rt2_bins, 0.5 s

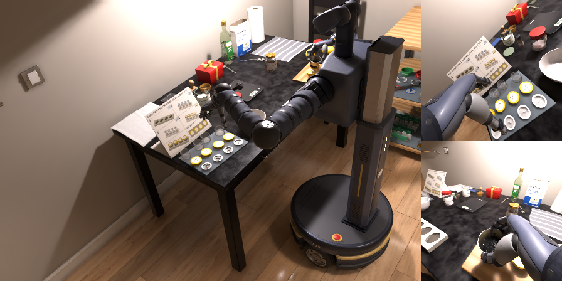R 395 -400 872, 3 59 -81, 96 21 19, 52, tips 16 13 125, 21 80 125, 4 80 125, -13 75 121, -28 75 109. L 431 400 941, 0 0 -100, -99 17 0, 96, tips 15 12 123, 21 -106 124, 4 -106 125, -13 -107 122, -28 -104 102. Base. Camera -549 1314 1875, 60 -52 -61, -73 -66 -15

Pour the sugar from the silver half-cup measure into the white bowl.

0 141 222 131 108 112 174 156 128 128 128 128 128 128 128 128 128 128 128 128 128 128 128 128 128 128 128 128 128 0 128 128 128 128 128 128 128 128 128 128 128 128 128 128 128 128 128 128
